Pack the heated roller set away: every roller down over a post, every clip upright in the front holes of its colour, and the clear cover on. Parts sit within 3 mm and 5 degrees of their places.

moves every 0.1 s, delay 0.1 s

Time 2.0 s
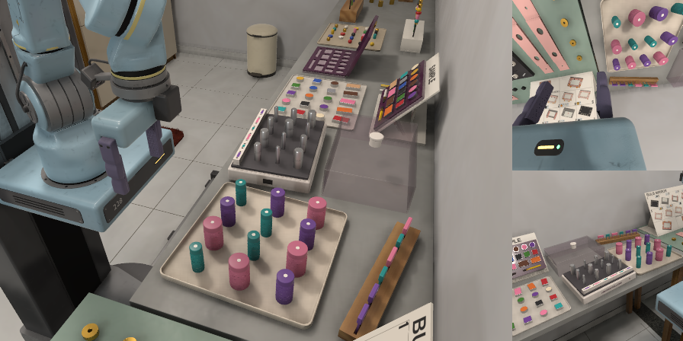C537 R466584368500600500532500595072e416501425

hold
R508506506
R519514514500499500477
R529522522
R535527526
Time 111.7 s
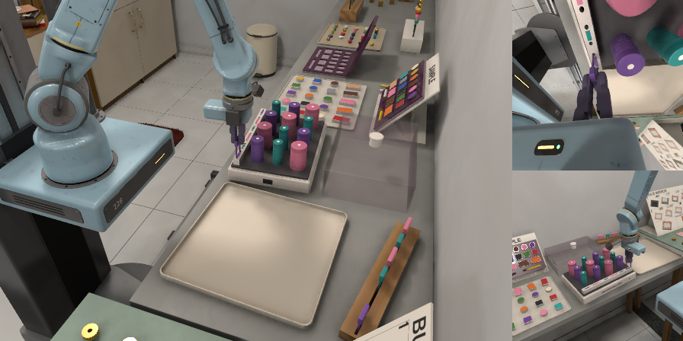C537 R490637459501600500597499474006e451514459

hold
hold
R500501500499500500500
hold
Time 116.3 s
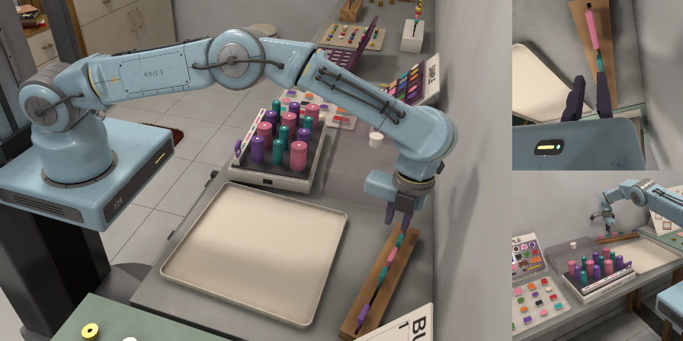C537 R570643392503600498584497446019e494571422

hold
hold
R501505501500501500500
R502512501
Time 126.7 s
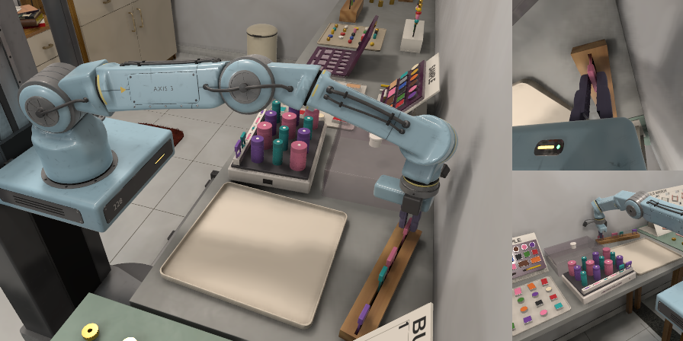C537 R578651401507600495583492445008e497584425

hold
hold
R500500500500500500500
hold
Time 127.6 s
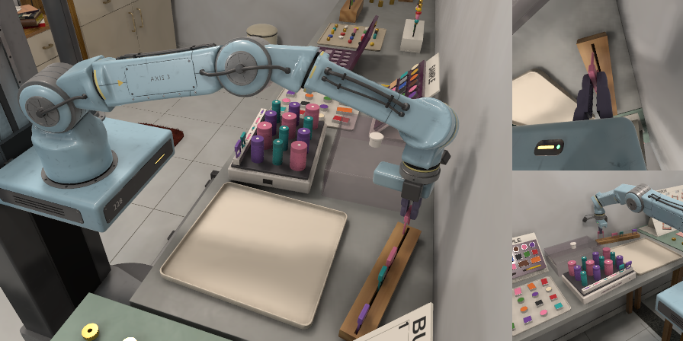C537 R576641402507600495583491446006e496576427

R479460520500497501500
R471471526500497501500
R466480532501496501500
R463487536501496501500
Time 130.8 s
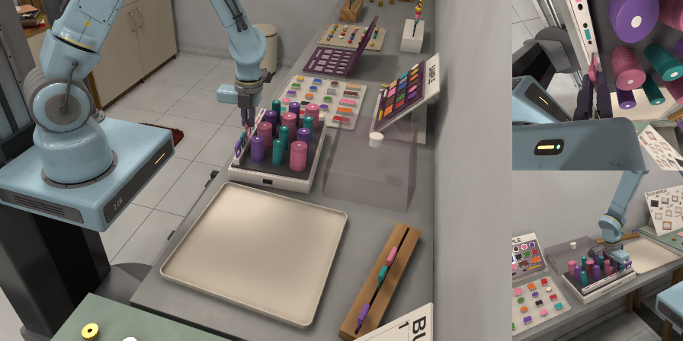C537 R496638479501600500597499474006e452518472

hold
R500506500
R500511500
R500514500
R500515500
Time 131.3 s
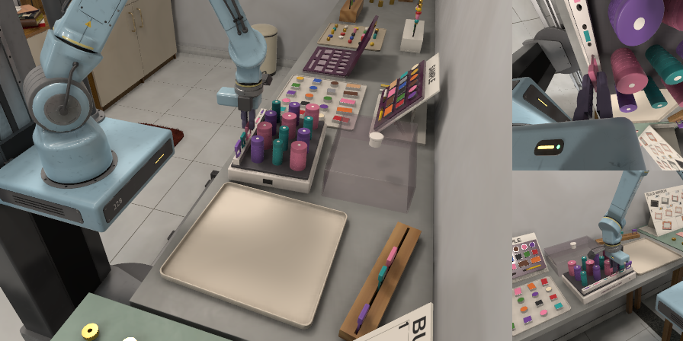C537 R496640479501600500597499474006e453519472

R500511500
hold
R500504500
R500500500
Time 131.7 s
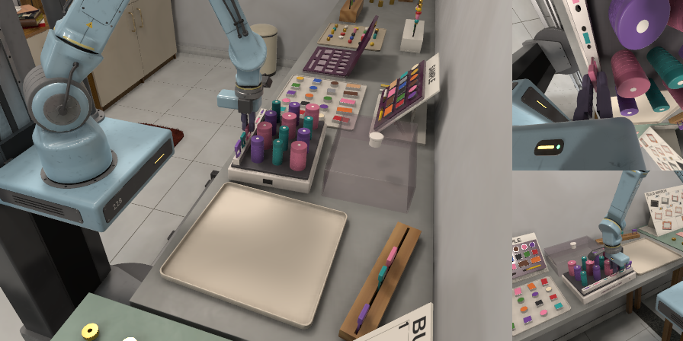C537 R496641479501600500597499474006e454520472

R500499500
hold
hold
R500499500500500500512
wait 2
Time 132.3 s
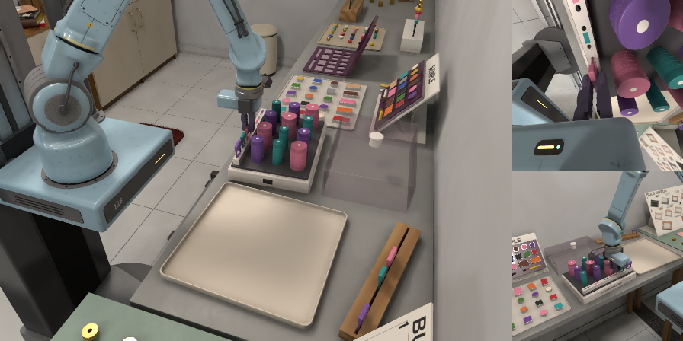C537 R496641479501600500597499474007e454520472

hold
hold
hold
R501481500
R502463498
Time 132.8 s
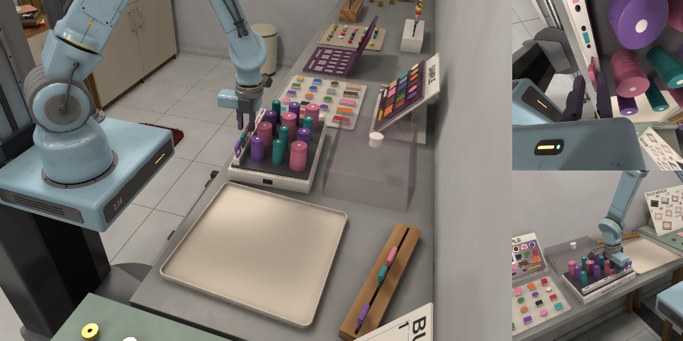C537 R496641479501600500597499474019e454520472

R505452491
R510452484
R515460474500501500500
R520468465500503500500
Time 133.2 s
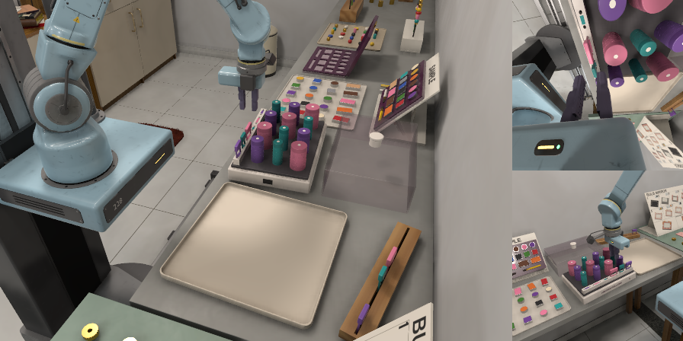C537 R498622475501600500597499474019e443511466

R525480458500504500500
R527490454500504500500
R527499453500504501500
R528504452500504500500
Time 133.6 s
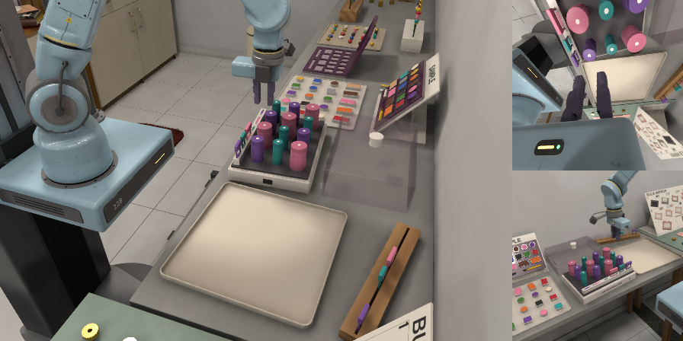C537 R508612458501600500595499470019e444510458

R528508453500504500500
R527511454500504500500
R527514454500504500500
R526515455499504500500
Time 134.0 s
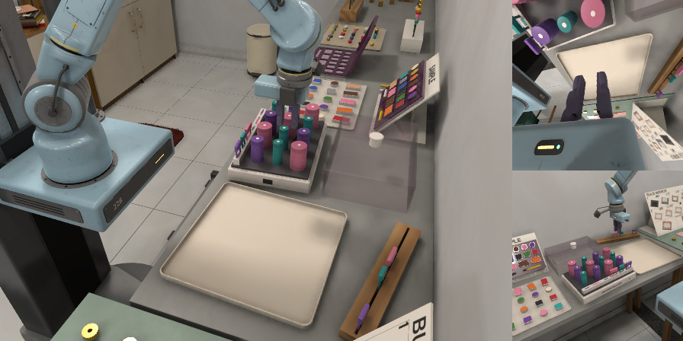C537 R520615437500600500593500464019e456516451

R526515455499504500500
R527516455500504499500
R527516454500504499500
R526515456500503500500
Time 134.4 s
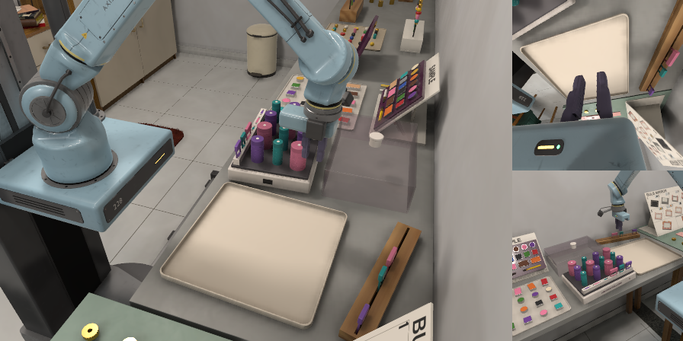C537 R532622417500600500591500458019e468526441

R527516455500503500500
R526516455500504500500
R526515455500504499500
R527516456499504499500
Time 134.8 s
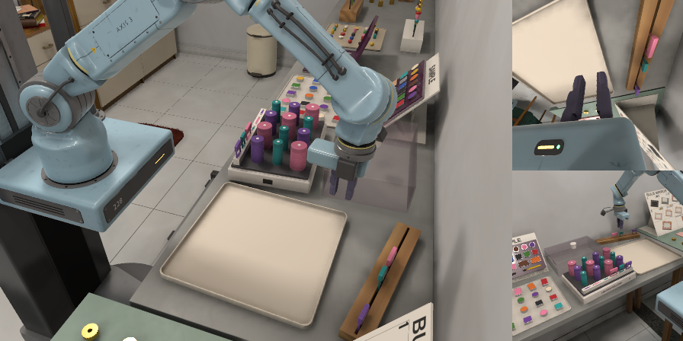C537 R544629397500600500588500453019e479540430

R526517456499504500500
R525520458500504500500
R520525465
R515527476500502500500
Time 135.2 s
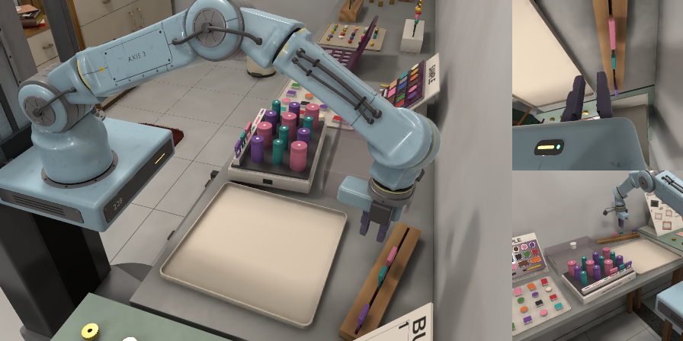C537 R555637377500600500585500448019e488559416

R508518488
hold
R500499500499500499500
hold
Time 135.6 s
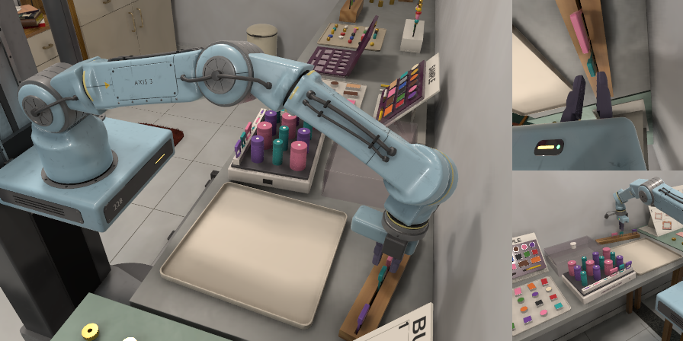C537 R559644370499600500584500446019e490572410

hold
R500506501
R500512502
R500515502
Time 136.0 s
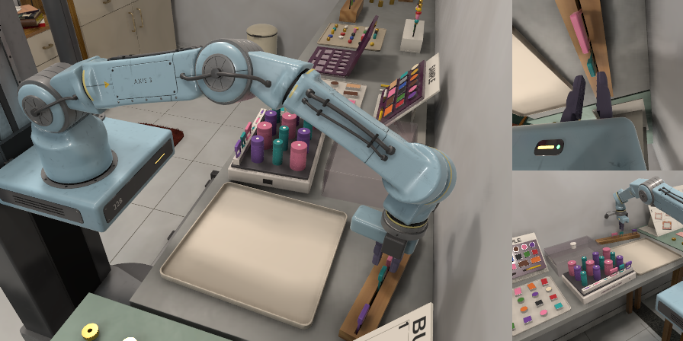C537 R559645371500600499584500446019e491572410

R499514501500500500481
R499510500
R500505500
hold
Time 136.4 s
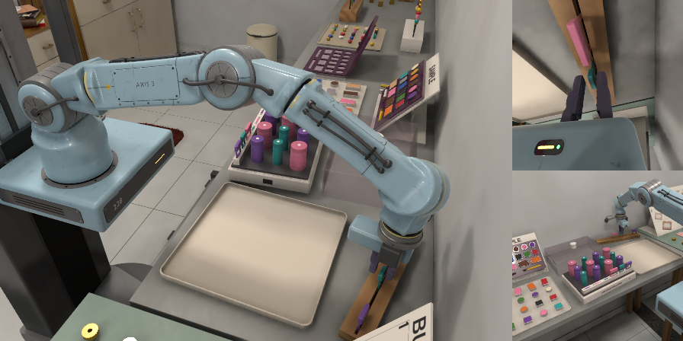C537 R558651371500600499584500446019e491574410

hold
hold
hold
hold
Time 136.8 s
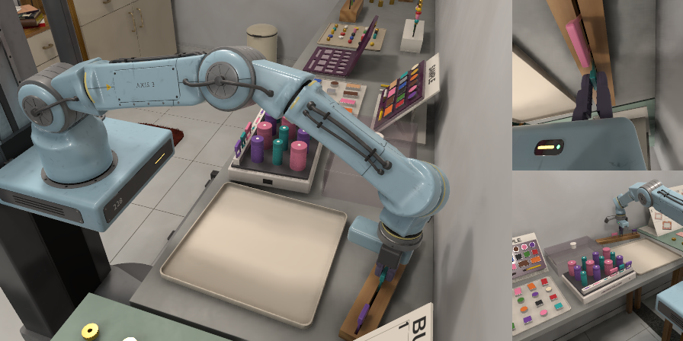C537 R558651371500600499584500446007e491574410

hold
R500482500
R499463501
R497452506
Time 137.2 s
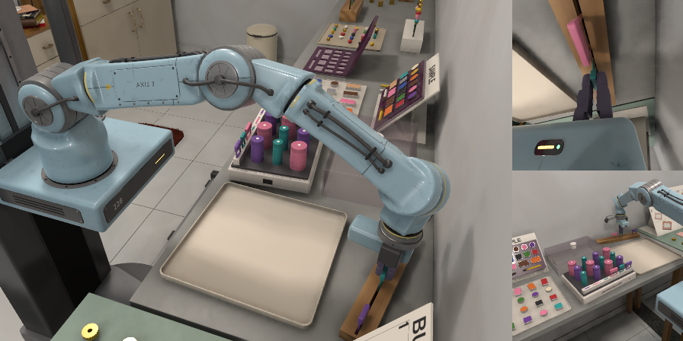C537 R559648371500600499584500446006e491572410

R494453513500499500500
R487458525500497500500
R481469536500496500500
R478481544500497500500e481453529
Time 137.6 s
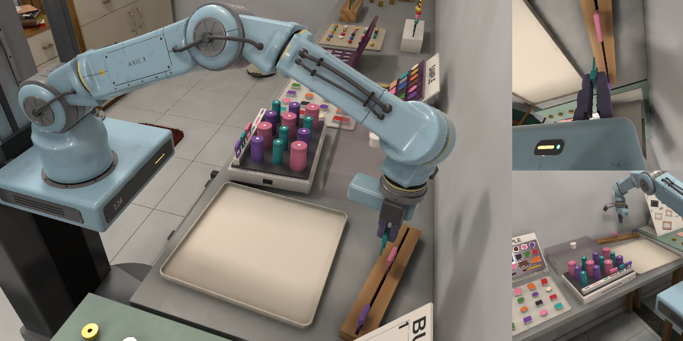C537 R555629377501600499585499448006e486556416

R476489547500497501500
R475494547500497501500
R475497550501496500500
R476497548501496500500
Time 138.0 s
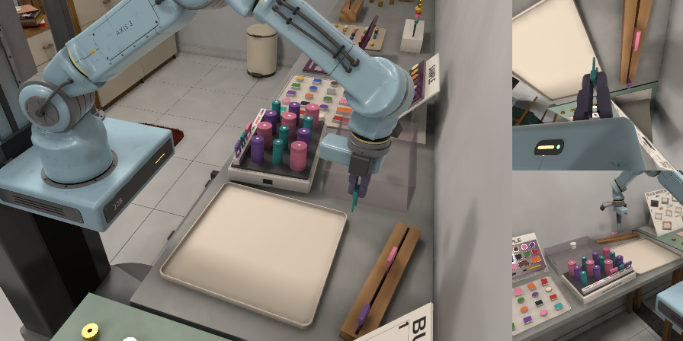C537 R545623397500600499588499452006e478537430

R476498548500497501500
R475498549500497501500
R475498549500496500500
R475497548500496500500
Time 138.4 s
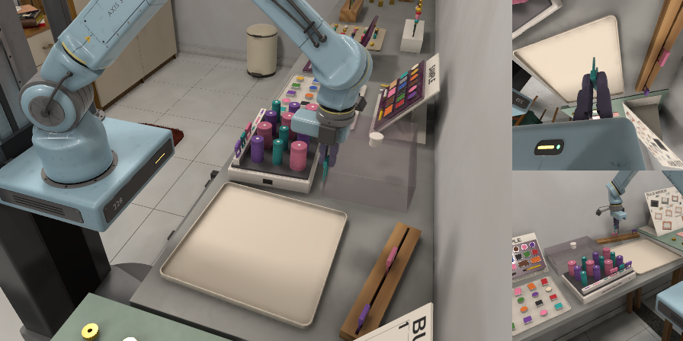C537 R534622419500600500590500457006e469527442

R476498548500497500500
R476498548500497500500
R475498548500496500500
R475498549501496501500
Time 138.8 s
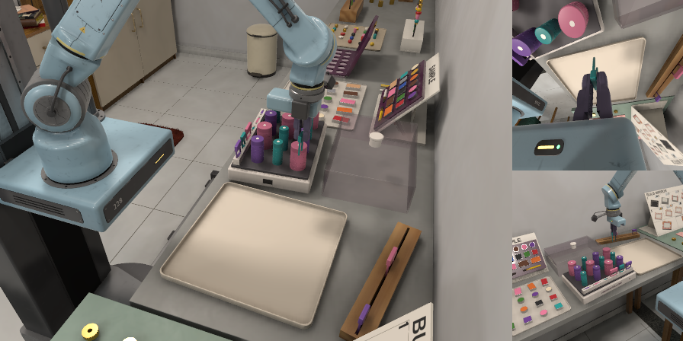C537 R524621440501600499592499462006e460519453

R476498548501497501500
R476498548500497500500
R476498548500496500500
R476499549500496500500
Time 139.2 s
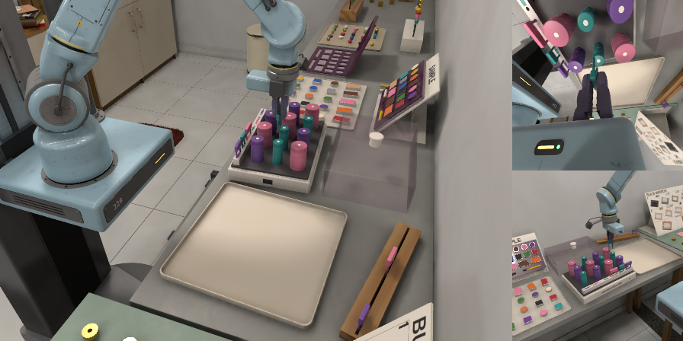C537 R513620461501600500594499467006e451515462

R477502547500497500500
R477509546500496500500
R479518540500496500500
R487530526
